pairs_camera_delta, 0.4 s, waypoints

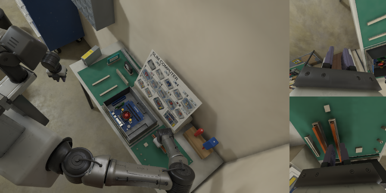R 94 283 1215, -8 44 89, -80 51 -32, 18. L -500 -109 1184, -7 44 90, 100 1 8, 24. Base. Camera 1254, 8 -44 -90

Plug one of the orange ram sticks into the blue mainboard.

R: position x=-3 y=+6 z=+15 | L: position x=+0 y=+0 z=+0 grip=+1 | base forward=+0 left=+0 turn_left=+0.0
